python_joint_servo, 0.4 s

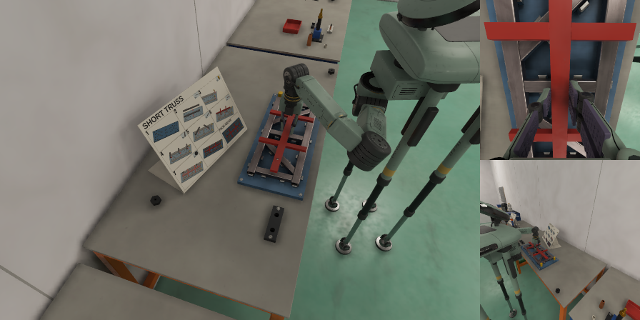R joints -73 102 67 133 66 98 45, 542 19 79, 0 0 -100, -94 34 0, 28. Torso joints 573. Base. Camera 763 917 919, -2 -65 -76, -100 3 0
arm.servo_j([-1.271, 1.773, 1.163, 2.327, 1.146, 1.718, 0.791])
arm.gripper.move(0.028)
torso.move(0.573)
base.move(0.000, 0.000, 0.000)

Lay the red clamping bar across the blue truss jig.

arm.servo_j([-1.273, 1.761, 1.185, 2.340, 1.168, 1.706, 0.789])
arm.gripper.move(0.018)
